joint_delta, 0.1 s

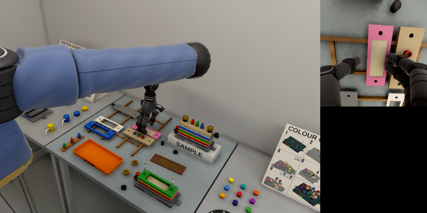R joints 85 24 -116 80 -62 1 -33, 824 -134 38, -2 1 -100, -100 -2 2, 60, tips 0 -42 176, 15 40 178, -15 40 178. Torso joints 913. Base. Camera -131 -750 948, 72 41 -56, 54 -84 7

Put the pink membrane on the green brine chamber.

R499505500510502492505501t500500500i500499500m500500500 B500500500
